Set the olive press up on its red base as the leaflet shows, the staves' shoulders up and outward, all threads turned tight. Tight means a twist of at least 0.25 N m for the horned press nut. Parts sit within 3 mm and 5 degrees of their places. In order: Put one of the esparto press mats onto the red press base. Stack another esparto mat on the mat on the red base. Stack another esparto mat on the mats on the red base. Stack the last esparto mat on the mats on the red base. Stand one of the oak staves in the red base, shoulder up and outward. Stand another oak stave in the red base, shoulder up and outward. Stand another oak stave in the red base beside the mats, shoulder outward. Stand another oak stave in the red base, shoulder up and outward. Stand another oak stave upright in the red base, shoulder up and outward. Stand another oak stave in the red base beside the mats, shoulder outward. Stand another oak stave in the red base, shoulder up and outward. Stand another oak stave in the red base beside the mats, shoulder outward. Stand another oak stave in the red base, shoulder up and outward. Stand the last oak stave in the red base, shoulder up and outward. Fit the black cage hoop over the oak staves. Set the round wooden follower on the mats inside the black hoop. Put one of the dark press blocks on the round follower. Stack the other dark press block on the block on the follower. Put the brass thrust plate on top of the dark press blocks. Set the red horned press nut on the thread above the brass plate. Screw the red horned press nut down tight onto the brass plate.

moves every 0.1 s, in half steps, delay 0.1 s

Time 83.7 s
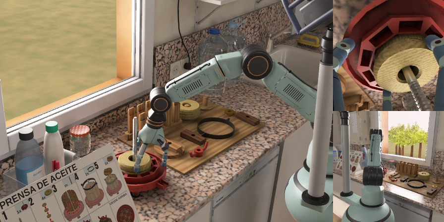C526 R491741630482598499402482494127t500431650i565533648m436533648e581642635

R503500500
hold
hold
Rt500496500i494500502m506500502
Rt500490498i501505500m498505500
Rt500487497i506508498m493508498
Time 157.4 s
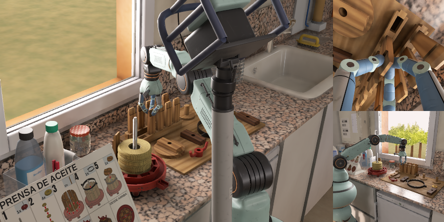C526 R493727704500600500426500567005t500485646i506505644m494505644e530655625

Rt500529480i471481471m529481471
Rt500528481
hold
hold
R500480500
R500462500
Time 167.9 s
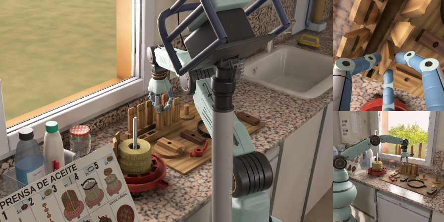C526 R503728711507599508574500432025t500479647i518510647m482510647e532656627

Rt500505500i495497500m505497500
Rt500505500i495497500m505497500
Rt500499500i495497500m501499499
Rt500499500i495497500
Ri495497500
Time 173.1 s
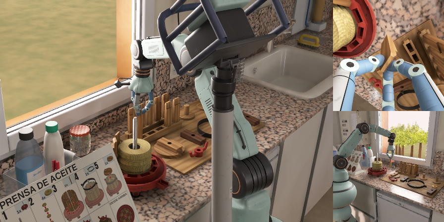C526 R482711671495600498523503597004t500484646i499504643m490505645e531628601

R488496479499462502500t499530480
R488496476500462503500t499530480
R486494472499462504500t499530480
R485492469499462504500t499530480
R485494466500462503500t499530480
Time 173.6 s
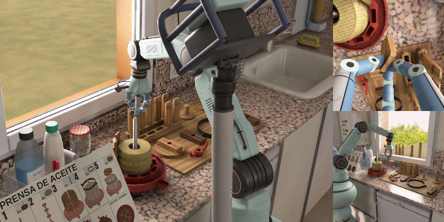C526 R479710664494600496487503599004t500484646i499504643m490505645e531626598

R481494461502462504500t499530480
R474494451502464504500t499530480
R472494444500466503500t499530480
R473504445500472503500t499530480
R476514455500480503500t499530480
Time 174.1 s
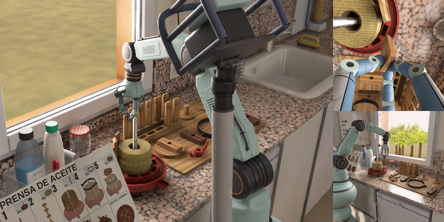C526 R473708652492600495454501589004t500484646i499504643m490505645e531622591

R485512474499490502500t499530480
Rt499530480
Rt499530480
Rt499530480
R502500501t499530480
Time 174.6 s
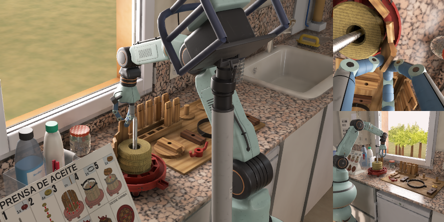C526 R470710646492600495446500584004t500484646i499504643m490505645e531621589

R505506504502498501500t499530480
R508512506503496500500t499530480
R509518504503496500500t499530480
R506520502t499530480
R502522501502500501500t499530480
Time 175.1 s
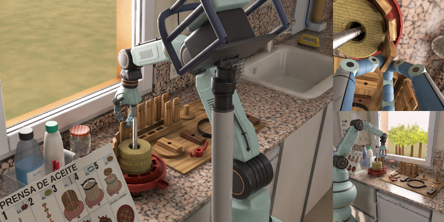C526 R471712647492600496444499583004t500484646i499504643m490505645e531621589

R500526500t499530480
R500528500t499530480
R500524500t499530480
R500516500t499530480
Rt499530480
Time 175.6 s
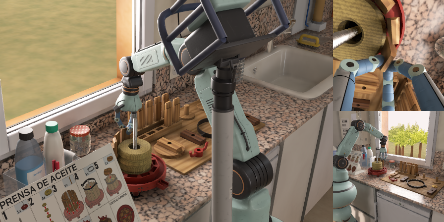C526 R471719647491600496444498583004t500484646i499504643m490505645e530622590

Rt499530480i475481472
Rt499530480
Rt499523486i480485480m525486480
Rt500508496i492494494m510495494
Rt500499500i501500500m499500500
Rt500497500i503502500m498502500
Rt500496500i504503500m496502500
Rt500493500i514506502m494504501
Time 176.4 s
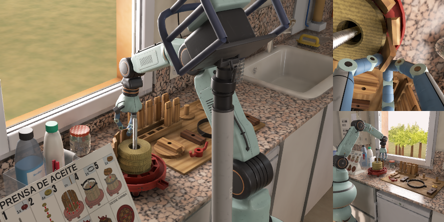C526 R471720647491600497444498583008t500481646i501505643m488505645e530622590

Ri515505503m493505502
Rt500499500i514504503m492506503
R500498500t500502500m493506503
R500478500i504501501m493505503
R502458504t500495500i507504500m494504500
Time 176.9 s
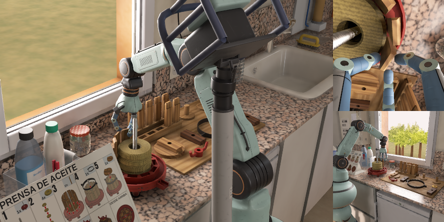C526 R471719647491600496444498583028t500477646i517511646m480512647e530622590

R513458522m496502499
R524472548501498498500i505503500m498501499
R537488575503496500500
R547502592506496499500
R553510596507494498500
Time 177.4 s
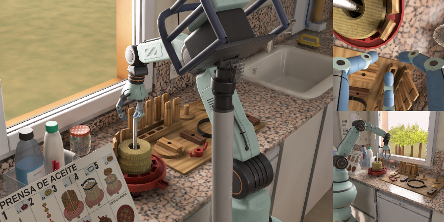C526 R477711659491600498442497582040t500472646i523514646m476514646e532623593

R553512596510492497500
R552512598515490496500
R551510595518488496500
R550508594518486496500
R552504598516486495500
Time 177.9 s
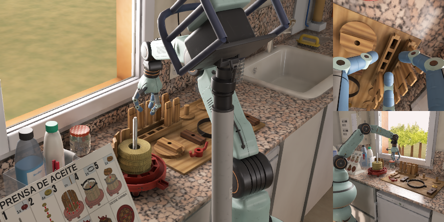C526 R492714686494599508435490575040t500472646i524514646m476514646e534630605

R552502598514488495500
R550500597512490497500
R552502598510494497500
R551508592507496498500
R541520575506498499500
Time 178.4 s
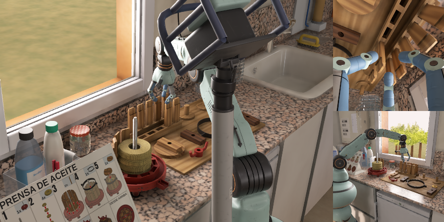C526 R505715712496598517428485568040t500472646i524514646m476514646e538641619

R526526552
R513518527503500500500
hold
R500498500
hold
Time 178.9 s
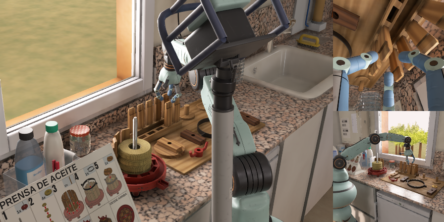C526 R510719722496598519427484567040t500472646i524514646m476514646e540652628

hold
hold
hold
hold
hold
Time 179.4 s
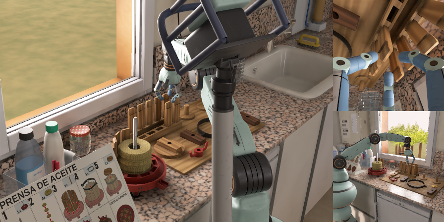C526 R510719722496598519427484567040t500472646i524514646m476514646e540652628

hold
R499520502500498500500
R498538503501496498500
R499540502
R500530500
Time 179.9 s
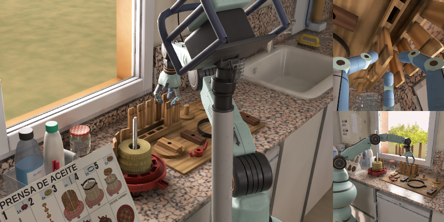C526 R510724723497598520426484566040t500472646i524514646m476514646e539653628

R500516500
hold
R500500500
Rt500504500i497498500m504497500
hold
Rt500504500i497498500
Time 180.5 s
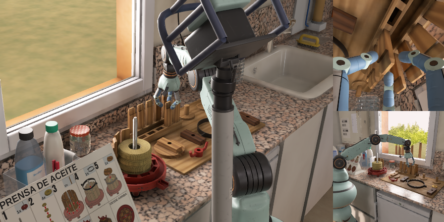C526 R510727722497598520426484565039t500472646i523514646m476514646e539653628

Rt500504500i497498500m504498500
Rt500504500i497498500m504498500
Rt500504500i497498500m504498500
Rt500504500i497498500m504498500
Rt500504500i497498500m504498500
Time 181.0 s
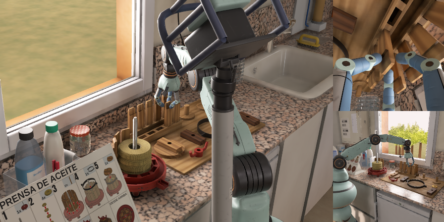C526 R510727722497598520426484566026t500479646i519511646m482510646e539653628

Rt500504500i497498500m504498500
Rt500504500i496498500m504497500
Rt500504500i496498500m504497500
Rt500499500i496498500m504497500
Ri496497500m499500500
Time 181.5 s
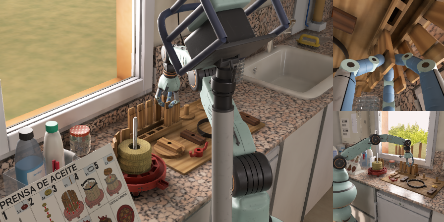C526 R510727722497598520426484566016t500484647i514509647m487508647e539653628

Ri496497500
Ri496497500
Ri495497500m499500500
Rt500505498i494496497m507496497
Rt500517491i481488485m522487486
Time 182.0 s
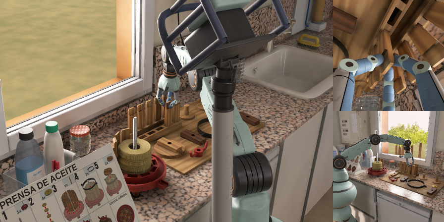C526 R510727722497598520426484566014t500482647i509506647m487508647e539653628

Rt500528483i471482472m532481473
Rt500529481i470480469m531481471
Rt500529481
hold
Rt500528482
hold
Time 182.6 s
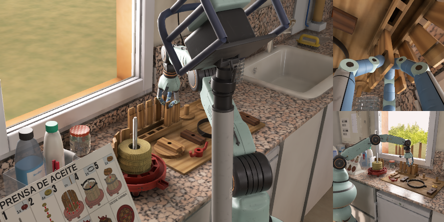C526 R510727722497598520426485566003t500485645i505505644m495505643e539653628

hold
R500482500
R500462500
R499452502
R496452502499502502500
R484444501496508502500
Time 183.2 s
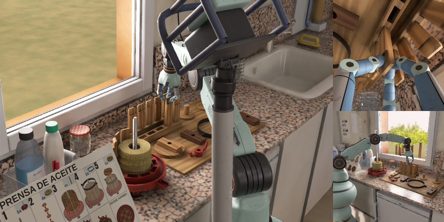C526 R510720722497598520426484566003t500485645i505505644m495505643e539652628

R472436494495516504500i471481471m528482473
R459432467495522504500
R454432438493528502500
R455434419492530501500
R455440412492530501500
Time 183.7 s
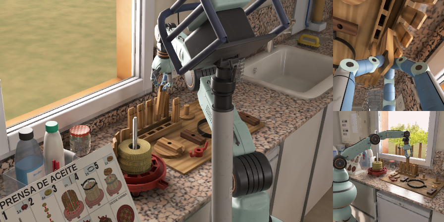C526 R502703716497599516438486577003t500485645i504504644m495505643e536651626

R457446411493530502500
R459452407493530502500
R460454403492530501500
R460456403492532501500
R461460404493532500500
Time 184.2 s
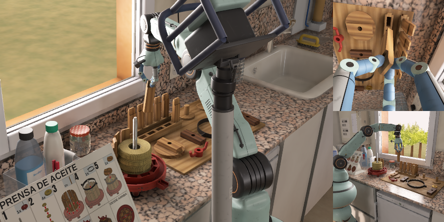C526 R491689691499599510463490592003t500485645i504504644m495505643e533633609

R463462403493532500500
R463464398493534500500
R463468398493534500500
R462474397494534498500
R465478397494534498500
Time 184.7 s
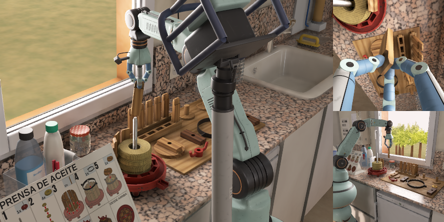C526 R481679664502600505493495600003t500485645i504504644m495505643e533622593

R464480394494536498500
R467484393494538495500
R467494393494538495500
R469504395495538496500
R472520400496538495500
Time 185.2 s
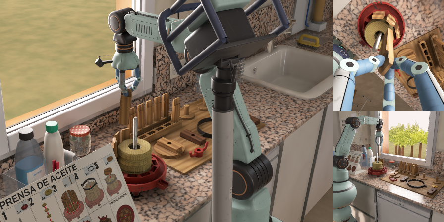C526 R472675635506600499526499596003t500485645i504504644m495505643e534616579

R476538405496538495500
R485564426498534496500
R494588451498530496500
R502602484498522496500
R508604506500514497500
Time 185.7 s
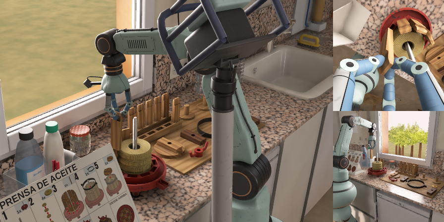C526 R467689613510599495556498583003t500485645i504504644m495505643e534614572

R509592514501508498500
R508570513
R504538508
R502512501
hold
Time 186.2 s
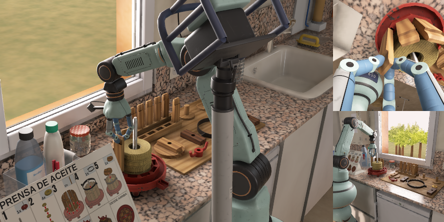C526 R469709615511599495562497579003t500485645i504504644m495505643e530616576

hold
R502506504500502500500
R506512509
R506516509
R504520505
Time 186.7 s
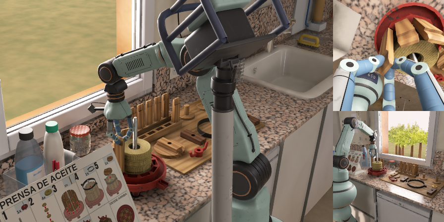C526 R469711616511599495562497578003t500485645i504504644m495505643e530616576

R502524501501502498500
R500526500
R498526499500500500500
R500524500
R500516500
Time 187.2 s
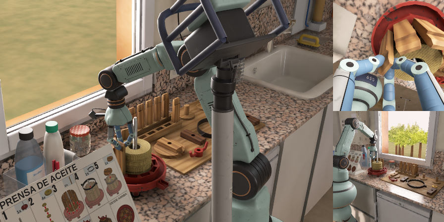C526 R470717616512599495563497578003t500485645i504504644m495505643e528618577

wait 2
Rt500522488i477485480m522486481
Rt500508497i491494495m508495495
Rt500499500i501500500m499500500
Rt500497500i502502500m498502500
Rt500496500i504502500m496502500
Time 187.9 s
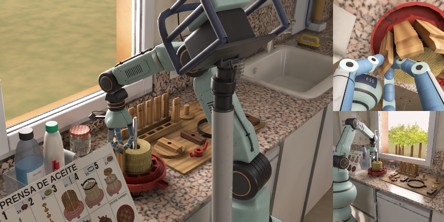C526 R470719616511599495563497578007t500483646i506505645m493506644e528618578

Rt500493500i510505501m492504501
Rt500493500i510504501m491504502
Rt500498500i509504501m492503502
R500496500t500497501i510504502m490505502
R500474500t500497501i508504501m492504501
